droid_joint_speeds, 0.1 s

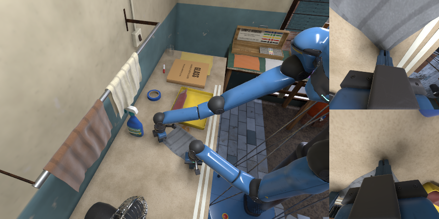R joints -16 46 31 0 -77 -20, 646 -56 853, 0 0 -100, 59 -81 0, 4. L joints -23 2 100 0 -102 -59, 421 71 853, 0 0 -100, -99 -14 0, 4. Torso joints 742. Base. Camera 456 525 1845, 18 -64 -75, -97 -25 -1

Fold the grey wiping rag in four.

[-0.02, -0.15, 0.38, 0.00, -0.22, 0.02, 0.93, -0.01, 0.00, 0.10, 0.00, -0.10, 0.01, 0.93, 0.000, 0.000, 0.000, 0.00]
